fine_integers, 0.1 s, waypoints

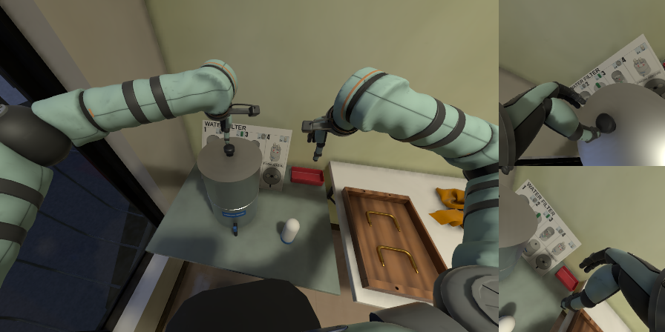R 411 -240 439, 0 0 -100, 97 -25 0, 61, tips 13 4 105, 18 77 106, 3 78 105. L 518 -13 428, 0 0 -100, -100 0 0, 49, tips 13 -11 105, 18 -71 106, 4 -73 105. Base. Camera 103 -15 728, 67 -11 -73, -16 -99 1
41124,-23975,43851,-24793,-19240,12,6076,1282,397,10496,1771,7670,10556,345,7796,10530,51815,-1262,42831,-22204,22164,-6,4867,1293,-1051,10485,1765,-7053,10568,356,-7302,10531,0,0,0

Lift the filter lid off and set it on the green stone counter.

40547,-22923,44385,-25645,-18100,-13,6319,1278,139,10406,1769,7604,10534,343,7825,10528,51423,-1752,42515,-22205,22182,-21,4990,1295,-763,10469,1765,-7040,10473,355,-7074,10531,15,-37,4
